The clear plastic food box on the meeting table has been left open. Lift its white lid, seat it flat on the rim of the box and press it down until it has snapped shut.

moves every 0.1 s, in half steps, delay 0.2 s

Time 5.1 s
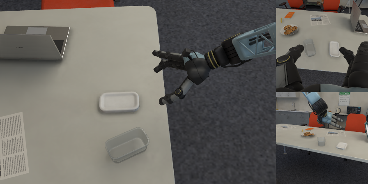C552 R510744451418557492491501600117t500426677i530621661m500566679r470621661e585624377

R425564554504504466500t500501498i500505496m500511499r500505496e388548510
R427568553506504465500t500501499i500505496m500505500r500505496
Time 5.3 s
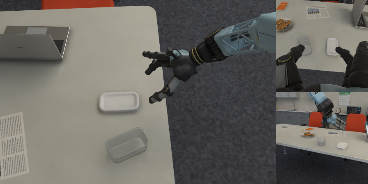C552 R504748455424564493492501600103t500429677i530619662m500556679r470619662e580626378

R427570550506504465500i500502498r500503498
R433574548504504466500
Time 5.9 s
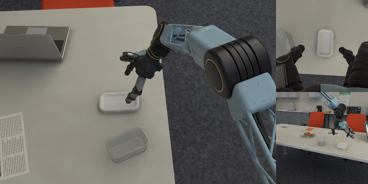C552 R482772472451587496495502600115t500430676i530622659m500568678r470624657e546649381

R487522510504502492500
hold
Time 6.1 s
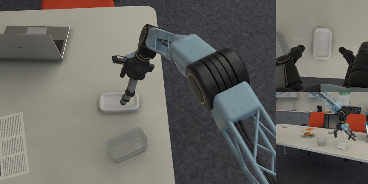C552 R477779475460592497495501600115t500429676i530623659m500568678r470624657e538659382

hold
hold
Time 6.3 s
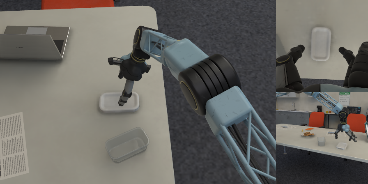C552 R476781477463593498496501600115t500429676i530623659m500568678r470625657e535662381

hold
R494510499
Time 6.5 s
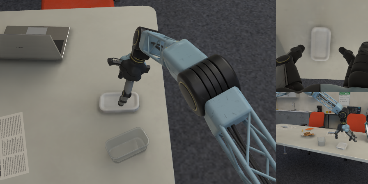C552 R476782477463593499496500600115t500429676i530623659m500568678r470625657e535662381

R489526496
R484550492
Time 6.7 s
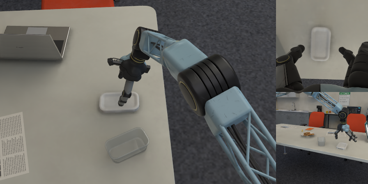C552 R476782477463593499496500600115t500429676i530623659m500568678r470625657e535662381

R481564492500502500500
R488566494
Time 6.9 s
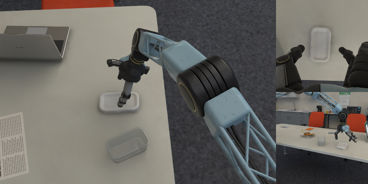C552 R475784476463593499496500600115t500429676i530623659m500568678r470625657e534664382

R495554497t500502500i500502498m500499500
R500534500t500505500m500495500
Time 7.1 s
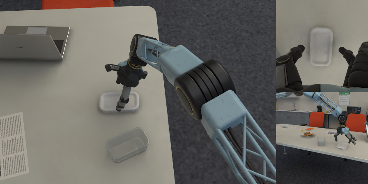C552 R472793475463593498497500600115t500429676i530623659m500568678r470625657e533671383

R500520500t500509500m500492500
R500510500t500511500m500490500
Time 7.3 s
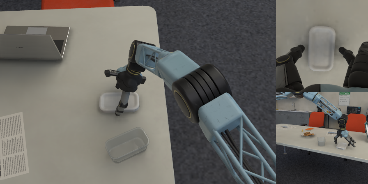C552 R472798475463593499497500600114t500430676i530623659m500568678r470625657e533674383

Rm500489500
Rt500506500m500489500
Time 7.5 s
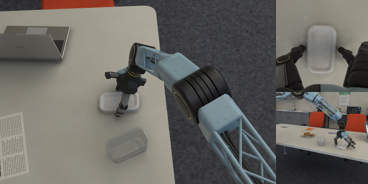C552 R472800475463593499497500600105t500435676i530622659m500563678r470625657e533675384

Rt500502500m500499500
Rt500497500i500502498m500495500r500499501
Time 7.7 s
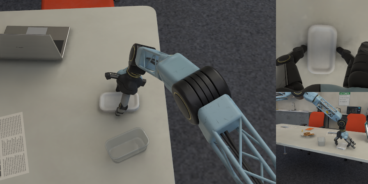C552 R472800475463593499497500600095t500439676i530622659m500558678r470625657e533675384

Rt500502501i500498501m500489500r500494505
Rt500506500i500494505m500484499r500493506
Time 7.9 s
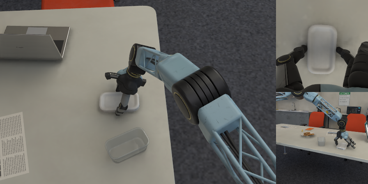C552 R472800475463593499497500600095t500439676i530622659m500558678r470625657e533675384

Ri500492506m500487499r500492506
Rt500513500i500494504m500484499r500492506
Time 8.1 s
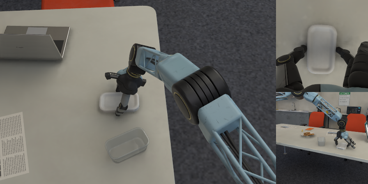C552 R472800475463593499497500600095t500438676i530620661m500556678r470623658e533675384

R500490500i500496503r500492506
R502474499t500513500i500499501r500492505
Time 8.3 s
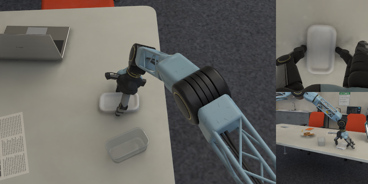C552 R472800475463593499497500600093t500438676i530612668m500554678r470617663e533675384

R500446497500494500500m500484499r500492505e494468489
R499424496499488498500t500512500r500492505e496460485
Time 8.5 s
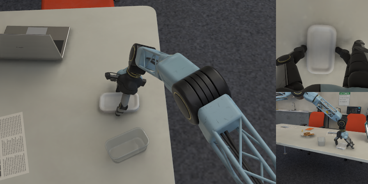C552 R472800475463593499497500600092t500438676i530607671m500554678r470613666e533674384

R498408491499482498500t500511500r500492505
R503402485500478500500r500492505
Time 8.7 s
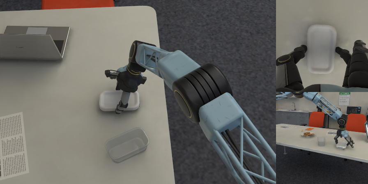C552 R472792475463593498494500600092t500439676i530608670m500554678r470607670e532668382

R504410463500474500500i500499500r500492504
R505428435499472498500
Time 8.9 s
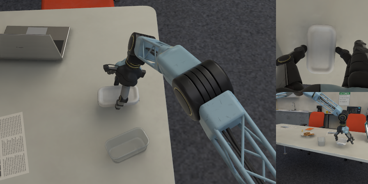C552 R472785474464593496489500599092t500439676i530608670m500554678r470604672e533665381

R504452415499470498500
R507472405499472498500i500495503r500498501
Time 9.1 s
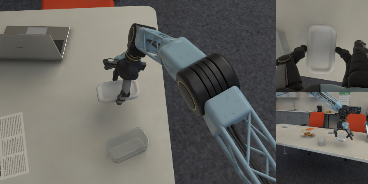C552 R473773469464593492477499597092t500439676i530607671m500554678r470598675e534653377

R508488407497476500500i500493504
R507496415497480500500
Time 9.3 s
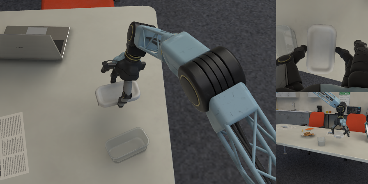C552 R473769462465593489469499595092t500439676i530607670m500554678r470596676e535648375

R506500439499486498500
R502500463499492498500i500497501
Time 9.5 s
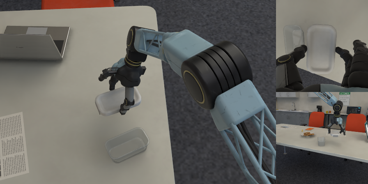C552 R474767449467593485459499591092t500439676i530602673m500554678r470595676e536638369

R501502482
hold
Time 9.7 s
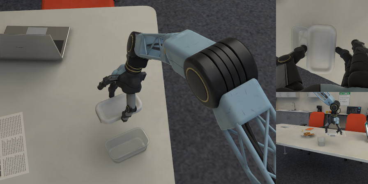C552 R474767444467593484455499589092t500439676i530601674m500554678r470595676e536636368

Ri500497501m500483499
hold
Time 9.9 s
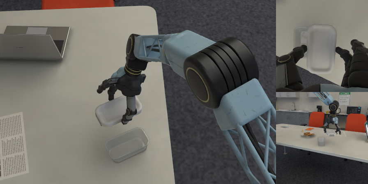C552 R474767442468593484454500589092t500439676i530598675m500554678r470595676e536635367

hold
R505502491497500500500
R510504477
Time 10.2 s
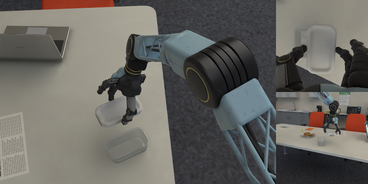C552 R474767442468593483454500589092t500439676i530596676m500554678r470595676e536635367

R518510458496502501500
R524518440491502502500e507478487
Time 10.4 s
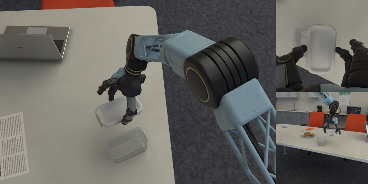C552 R475768441468593482454501589092t500439676i530596676m500554678r470595676e536635367

R528534429488500501500e507484492
R527544428487500500500
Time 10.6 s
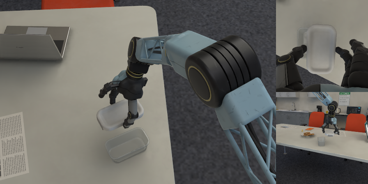C552 R476768437468593481455502589092t500439676i530596676m500554678r470595676e537633366

R522548447490502500500
R512546470493502501500
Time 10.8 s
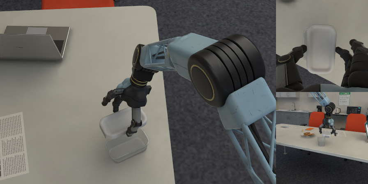C552 R479772429467592478455505589092t500439676i530596676m500554678r470595676e537631365

R504536486494500499500
R502526496
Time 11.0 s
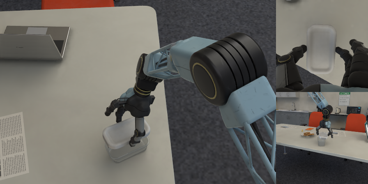C552 R482777423467591475456508589092t500439676i530596676m500554678r470595676e538631366

R500518497
R498512497
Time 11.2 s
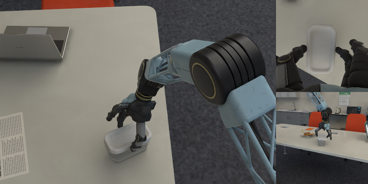C552 R482781421467590473456510589092t500439676i530596676m500554678r470595676e538634368

R497504492
R496500488
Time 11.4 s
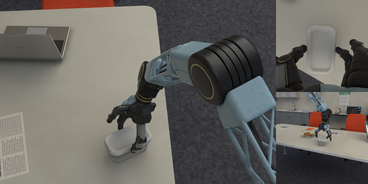C552 R483784421467590472456511589092t500439676i530596676m500554678r470595676e538635369

R497500490503500500500
R498502491504500502500
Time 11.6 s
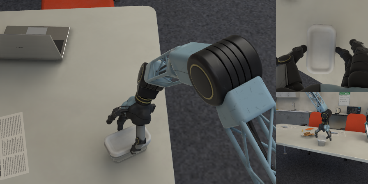C552 R482784420467590472456511589092t500439676i530596676m500554678r470595676e538635369

R501502492508500504500
R503502495511500504500
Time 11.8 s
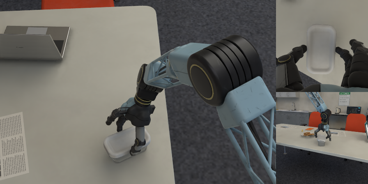C552 R482784419467590473456510589092t500439676i530596676m500554678r470595676e538635368

R502504493511500504500
R499504496510500503500
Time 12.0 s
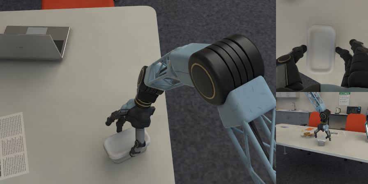C552 R482785418466591476455507589092t500439676i530596676m500554678r470595676e538633368

R498504497507500499500
R498504497505500496500
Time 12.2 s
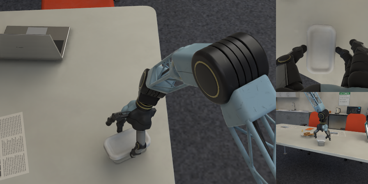C552 R482785417464591480455502590092t500439676i530596676m500554678r470595676e540631367

R498506497504500492500
R497506500504500492500
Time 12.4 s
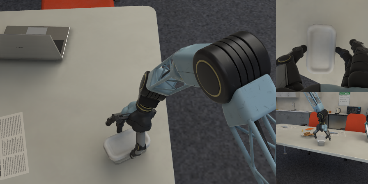C552 R482786417464592482455500590092t500439676i530596676m500554678r470595676e540631367

R496506498
R500506500
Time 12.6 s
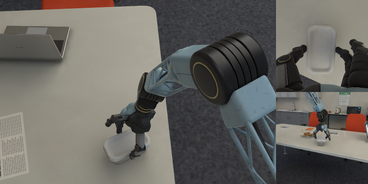C552 R481786417466593483456500590092t500439676i530596676m500554678r470595676e538631365

hold
hold
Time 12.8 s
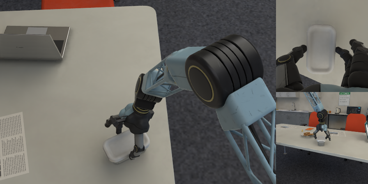C552 R481787417468593484455500590092t500439676i530596676m500554678r470595676e536631365

Rt500509500i500499500m500487499
Rt500503500m500496500
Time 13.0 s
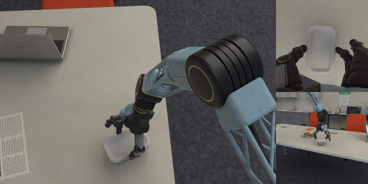C552 R481787417468593484455500589094t500438676i530595676m500556678r470595676e536631365

Rt500499500i500501500m500501500
Ri500501500
R500500500t500499500
Rt500499500m500501500
Rt500498500m500502500
Rt500497501m500502500
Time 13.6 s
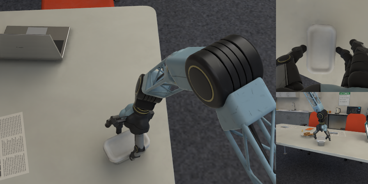C552 R481787417468593484455500589099t500435676i530596676m500558678r470595676e536631365

hold
Rt500495500i500512494m500503500r500512494
Rt500494500i500519489m500507500r500519490
R500498500t500494499i500519489m500508500r500518489
Ri500515489r500513491
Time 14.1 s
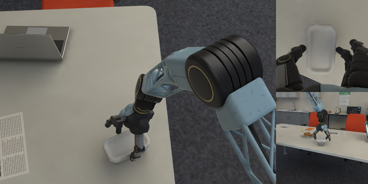C552 R481787417468593484455500589103t500433677i530602673m500559678r470601674e536631365

R500494500i500511491r500506495
R502488499t500499500r500507494
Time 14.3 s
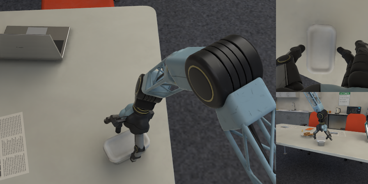C552 R481787417468593484455500589110t500430676i530612667m500563678r470612667e536631365

R504480499501502502500t500502500i500505496r500506495
R506474501t500503500i500503498m500498500r500510491
